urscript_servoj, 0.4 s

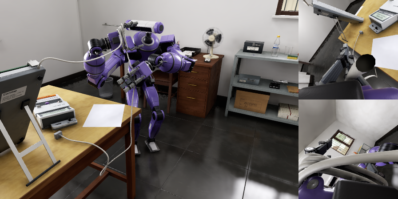R joints 80 56 18 90 136 -74 38, 608 -184 1225, 5 97 24, 26 22 -94, 107. L joints 118 29 -56 70 75 -37 -30, 770 -305 996, 41 -83 -38, -85 -21 -48, 0. Torso joints 253. Camera 1815 -474 1376, -88 26 -40, 28 96 1
servoj([1.3902, 0.9766, 0.3112, 1.5764, 2.3692, -1.2842, 0.6662]) # right
rq_move(42) # right
servoj([2.0573, 0.4982, -0.9717, 1.2220, 1.3146, -0.6535, -0.5249]) # left
rq_move(255) # left
set_torso([0.253])

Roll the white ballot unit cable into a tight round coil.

servoj([1.3648, 1.0424, 0.2644, 1.5305, 2.4580, -1.5604, 0.7040]) # right
rq_move(39) # right
servoj([2.1405, 0.3560, -0.8791, 0.8518, 1.6837, -0.8794, -1.1852]) # left
